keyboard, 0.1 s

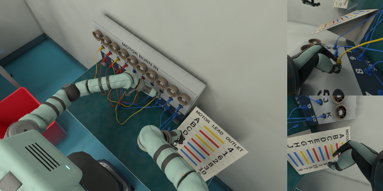R 177 772 162, 42 82 -39, 68 0 73, 12, tips 13 22 104, 13 57 105, 6 36 62. L 111 890 459, 56 79 26, -72 31 62, 2, tips 13 -29 104, 14 -48 105, 5 -38 52. Base. Camera 1075, 3 89 45, 100 -4 0

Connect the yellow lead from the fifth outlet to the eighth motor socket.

L> d2 r1 w2 x2
